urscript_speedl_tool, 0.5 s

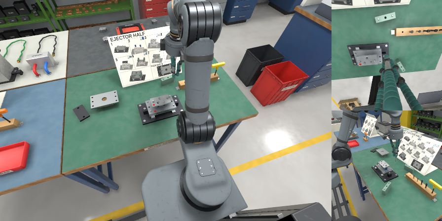R 47 544 610, 0 100 3, 53 -2 85, 10. Base. Camera 748, 0 82 57, 100 0 0

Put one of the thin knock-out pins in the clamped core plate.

speedl(in_tool([0.007, -0.161, 0.057, 0.00, 0.00, 0.00]), a=5)
rq_move(243)
set_base([0.000, 0.000, 0.000])
